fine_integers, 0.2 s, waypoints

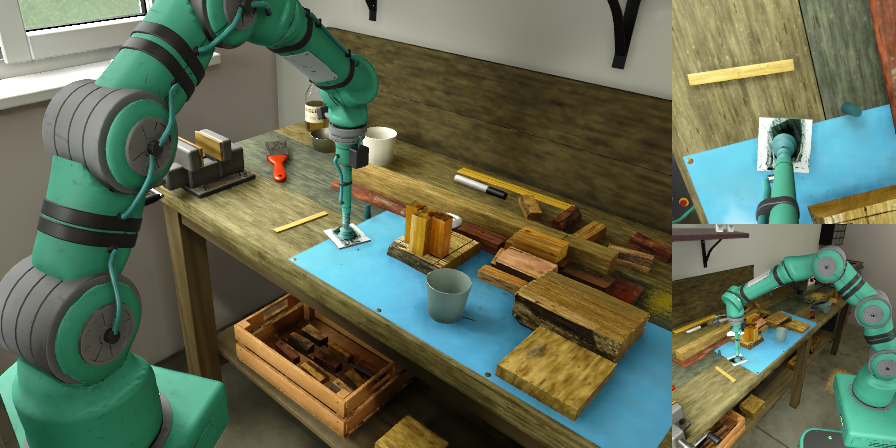R 642 -145 824, 0 0 -100, 83 -55 0, 0. Camera -345 -423 1429, 83 25 -49, 29 -96 1
64247,-14479,82399,27666,14851,-10,0

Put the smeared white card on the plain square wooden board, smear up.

64258,-14532,83289,27661,14850,-14,0
